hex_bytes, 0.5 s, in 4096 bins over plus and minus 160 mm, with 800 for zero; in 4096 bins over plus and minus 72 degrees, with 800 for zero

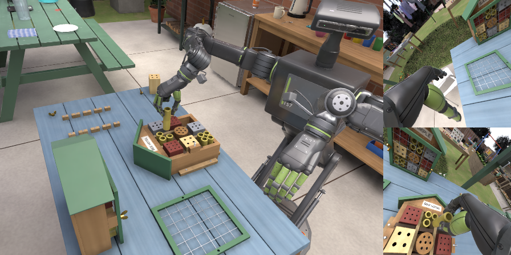R -42 573 855, -1 100 -4, -96 -2 -26, 20, tips 17 30 125, 21 65 126, 4 64 125, -10 40 66, -21 39 59. L 268 504 479, 0 100 0, 72 0 69, 96, tips 15 12 123, 21 -106 124, 4 -106 125, -13 -107 122, -28 -104 102. Base. Camera 771, 5 60 80, 100 -8 0

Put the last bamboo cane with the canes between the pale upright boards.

7FC804838800800800F3E8008008008008008008008008008008008008008008008047FD801800800800000800800800800800800800800800800800800800800800800800800
